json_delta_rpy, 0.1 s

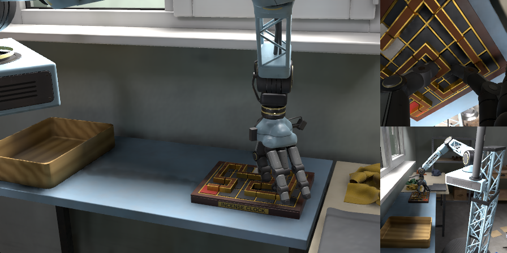R 713 -52 53, 0 2 -100, -11 -99 -2, 20, tips 0 -21 175, 30 111 168, 0 23 177, -30 110 168. Camera -61 -992 624, 47 82 -33, 86 -51 -3

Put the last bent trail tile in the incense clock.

{"arm": {"grip": 0.20, "thumb": {"thumb_x": 0.0, "thumb_y": -4.1, "thumb_z": 0.5}, "index": {"index_x": 0.0, "index_y": 3.1, "index_z": -2.5}, "middle": {"middle_x": 0.0, "middle_y": 2.9, "middle_z": 0.3}, "ring": {"ring_x": 0.0, "ring_y": 3.4, "ring_z": -2.6}}}
